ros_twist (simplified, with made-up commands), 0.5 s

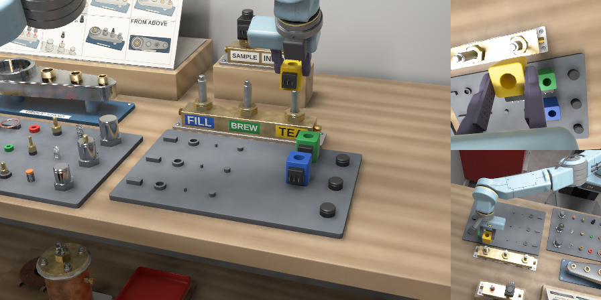R 643 -486 147, 43 1 -90, 2 -100 0, 33. Camera -237 -680 496, 82 31 -49, 34 -94 -3

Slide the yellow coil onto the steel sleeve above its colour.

twist: {linear: {x: 0.034, y: 0.001, z: -0.007}, angular: {x: -0.02, y: 0.02, z: 0.00}}
gripper: {position: 0.024}
